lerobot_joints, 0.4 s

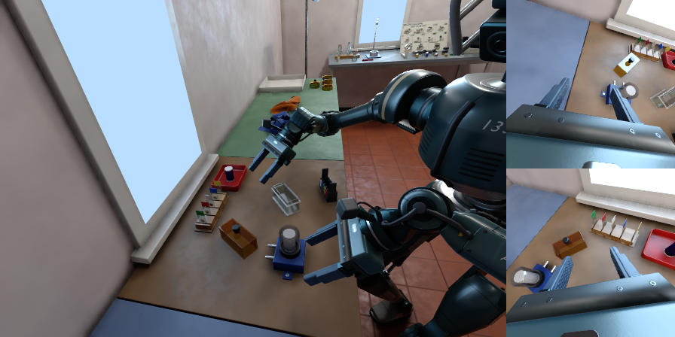R joints 31 55 -23 126 -139 76 36, 517 -266 162, 76 12 -63, 15 -99 0, 70. L joints 86 48 -83 121 54 -62 -127, 515 90 191, 66 -36 -66, -47 -88 1, 76. Torso joints 297. Base. Camera 669 368 603, -18 -82 -54, -96 28 -10
{"right_j1.pos": 31.3, "right_j2.pos": 54.8, "right_j3.pos": -23.0, "right_j4.pos": 125.6, "right_j5.pos": -138.6, "right_j6.pos": 75.6, "right_j7.pos": 35.5, "right_grip.pos": 63, "left_j1.pos": 86.2, "left_j2.pos": 47.8, "left_j3.pos": -82.5, "left_j4.pos": 121.1, "left_j5.pos": 53.5, "left_j6.pos": -61.6, "left_j7.pos": -126.7, "left_grip.pos": 69, "t1.pos": 297.3, "forward.pos": 0.0, "left.pos": 0.0, "turn_left.pos": 0.0}

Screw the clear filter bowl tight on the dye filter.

{"right_j1.pos": 31.3, "right_j2.pos": 54.8, "right_j3.pos": -23.0, "right_j4.pos": 125.6, "right_j5.pos": -138.6, "right_j6.pos": 75.7, "right_j7.pos": 35.6, "right_grip.pos": 63, "left_j1.pos": 84.9, "left_j2.pos": 50.6, "left_j3.pos": -82.2, "left_j4.pos": 122.9, "left_j5.pos": 50.3, "left_j6.pos": -59.0, "left_j7.pos": -126.2, "left_grip.pos": 69, "t1.pos": 297.3, "forward.pos": 0.0, "left.pos": 0.0, "turn_left.pos": 0.0}
